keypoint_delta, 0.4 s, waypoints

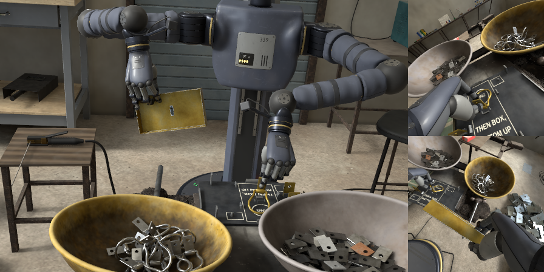R -106 456 1232, 29 90 32, -5 35 -93, 2, tips 16 33 124, 25 50 124, 4 51 123, -12 48 120, -28 88 110. L 197 613 1067, -19 98 -5, -9 3 100, 0, tips 17 -39 124, 19 -51 126, 6 -45 62, -10 -43 56, -22 -41 51. Base. Camera 1296, 3 42 91, 100 -6 0

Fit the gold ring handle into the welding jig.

R500499500500502495500498504t503535483i494485493m500494498r501495498l500500500 L500513501499500501499500501t504487495i499513495m500500500r500500500l500500500 B500500500
